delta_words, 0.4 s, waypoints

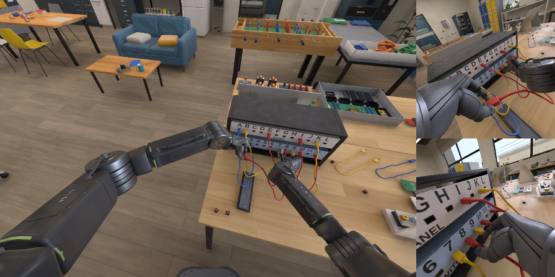R 379 644 458, 6 57 82, 100 0 -7, 12, tips 13 22 104, 13 57 105, 6 37 62, -8 34 53, -18 33 49. L 139 532 384, 32 92 -22, -56 0 -83, 3, tips 14 -27 104, 14 -49 105, 6 -38 53, -8 -35 47, -18 -35 43. Base. Head 0 48. Camera 742, 0 75 67, 100 0 0

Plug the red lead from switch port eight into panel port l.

R left 12 up 39 near 53 ccw 3 open 5t500496500i500502500m500500500r500500502l500500500 L right 11 down 14 away 1 tipaway 2 cw 5 tipleft 2 close 3t501485495i502515494m500500500r500501500l500500500 B500500500
